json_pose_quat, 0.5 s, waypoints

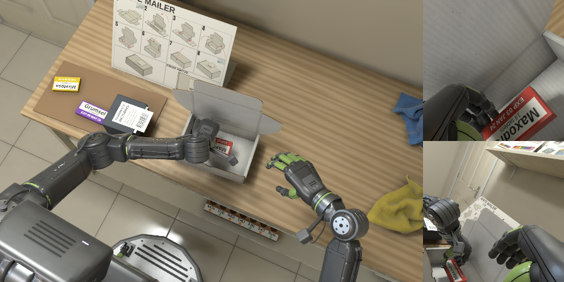R 458 -268 1083, 8 53 -84, 53 69 48, 50, tips 15 14 124, 21 79 125, 4 79 125, -13 79 122, -27 82 109. L 534 -26 874, -2 14 -99, -99 -14 0, 43, tips 15 -16 124, 21 -75 125, 4 -75 125, -12 -70 121, -27 -72 110. Base. Camera 126 -263 2058, 32 18 -93, 48 -88 0
{"right": {"position": [0.458, -0.268, 1.083], "rotation": [0.042, -0.278, -0.919, -0.276], "gripper": 0.050, "thumb": [0.015, 0.014, 0.124], "index": [0.021, 0.079, 0.125], "middle": [0.004, 0.079, 0.125], "ring": [-0.013, 0.079, 0.122], "little": [-0.027, 0.082, 0.109]}, "left": {"position": [0.534, -0.026, 0.874], "rotation": [0.045, -0.752, 0.656, 0.053], "gripper": 0.043, "thumb": [0.015, -0.016, 0.124], "index": [0.021, -0.075, 0.125], "middle": [0.004, -0.075, 0.125], "ring": [-0.012, -0.070, 0.121], "little": [-0.027, -0.072, 0.110]}, "base": [0.000, 0.000, 0.000]}

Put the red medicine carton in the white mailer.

{"right": {"rotation": [0.042, -0.276, -0.920, -0.274], "index": [0.021, 0.080, 0.125], "ring": [-0.013, 0.080, 0.122]}, "left": {"position": [0.535, -0.026, 0.820], "rotation": [0.045, -0.756, 0.651, 0.052], "gripper": 0.029, "thumb": [0.016, -0.027, 0.123], "index": [0.021, -0.070, 0.125], "middle": [0.004, -0.072, 0.124]}}
